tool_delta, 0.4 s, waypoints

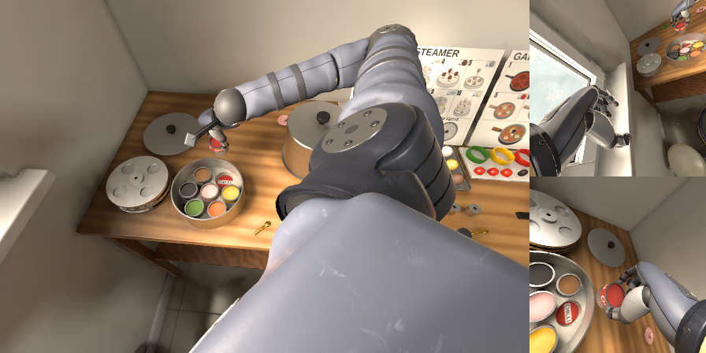R -136 534 455, 7 99 7, -70 -1 72, 31, tips 15 15 124, 15 78 125, 7 45 63, -10 42 57, -22 41 51. L -453 274 -77, 0 100 0, 28 0 -96, 40, tips 15 -9 124, 15 -84 126, 6 -44 74, -10 -40 66, -21 -39 59. Base. Head -56 58. Camera 1529, 0 85 53, 100 0 0

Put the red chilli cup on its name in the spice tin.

R540451519499500482485t502524495i502476495m500500500r500501499l501499500 L500500500t500500500i500501500m500500500r500500500l500500500 B500500500
